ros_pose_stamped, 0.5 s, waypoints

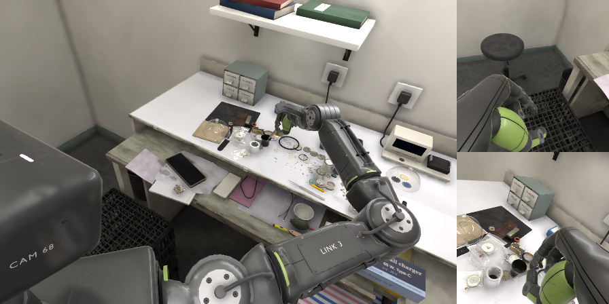R 526 -531 1017, 29 23 -93, 94 -27 22, 0, tips 18 38 106, 19 52 108, 7 45 63, -11 43 56, -22 42 51. L 433 67 885, 39 -50 -77, -73 -68 7, 13, tips 15 -27 124, 16 -67 125, 6 -43 74, -10 -40 66, -21 -39 60. Camera -110 -171 1544, 71 -23 -67, -25 -97 7
right_pose: {position: {x: 0.5262, y: -0.5310, z: 1.0174}, orientation: {x: -0.775, y: -0.604, z: -0.186, w: 0.002}}
right_gripper: {position: 0.0000}
right_thumb: {thumb_x: 0.0183, thumb_y: 0.0375, thumb_z: 0.1061}
right_index: {index_x: 0.0190, index_y: 0.0524, index_z: 0.1082}
right_middle: {middle_x: 0.0066, middle_y: 0.0446, middle_z: 0.0628}
right_ring: {ring_x: -0.0105, ring_y: 0.0431, ring_z: 0.0558}
right_little: {little_x: -0.0222, little_y: 0.0423, little_z: 0.0507}
left_pose: {position: {x: 0.4329, y: 0.0674, z: 0.8849}, orientation: {x: 0.867, y: -0.366, z: 0.294, w: 0.166}}
left_gripper: {position: 0.0126}
left_thumb: {thumb_x: 0.0151, thumb_y: -0.0274, thumb_z: 0.1241}
left_index: {index_x: 0.0155, index_y: -0.0668, index_z: 0.1253}
left_middle: {middle_x: 0.0060, middle_y: -0.0431, middle_z: 0.0743}
left_ring: {ring_x: -0.0095, ring_y: -0.0402, ring_z: 0.0658}
left_little: {little_x: -0.0213, little_y: -0.0389, little_z: 0.0597}

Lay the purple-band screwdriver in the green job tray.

right_pose: {position: {x: 0.5353, y: -0.6377, z: 1.0179}, orientation: {x: -0.863, y: -0.444, z: -0.239, w: -0.027}}
right_thumb: {thumb_x: 0.0188, thumb_y: 0.0423, thumb_z: 0.1036}
right_index: {index_x: 0.0195, index_y: 0.0479, index_z: 0.1058}
right_middle: {middle_x: 0.0066, middle_y: 0.0447, middle_z: 0.0628}
right_ring: {ring_x: -0.0108, ring_y: 0.0433, ring_z: 0.0557}
right_little: {little_x: -0.0217, little_y: 0.0423, little_z: 0.0506}
left_gripper: {position: 0.0125}
left_thumb: {thumb_x: 0.0153, thumb_y: -0.0272, thumb_z: 0.1241}
left_index: {index_x: 0.0154, index_y: -0.0665, index_z: 0.1253}
left_middle: {middle_x: 0.0060, middle_y: -0.0432, middle_z: 0.0746}
left_little: {little_x: -0.0211, little_y: -0.0389, little_z: 0.0598}
